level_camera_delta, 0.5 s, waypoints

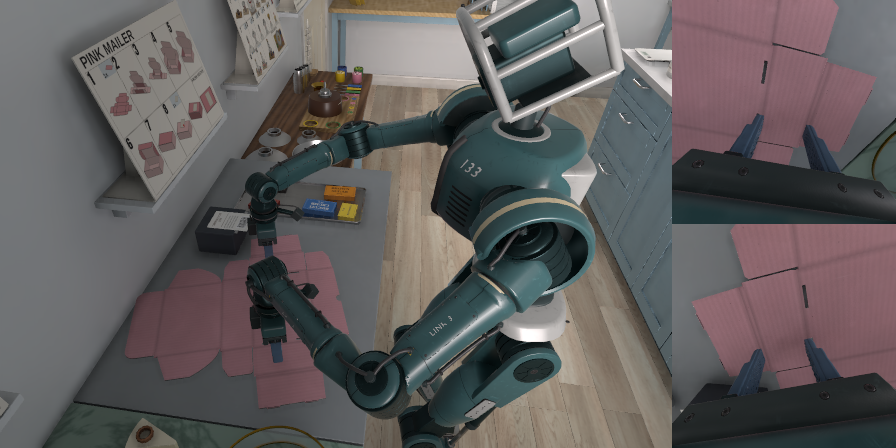R -176 824 917, 0 100 0, 18 0 -98, 56. L -125 823 619, 1 100 -1, 17 -1 -99, 55. Base. Camera 869, 0 62 78, 100 0 0

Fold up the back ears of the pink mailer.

R500533500500500500488 L500532500500500500489 B500500500
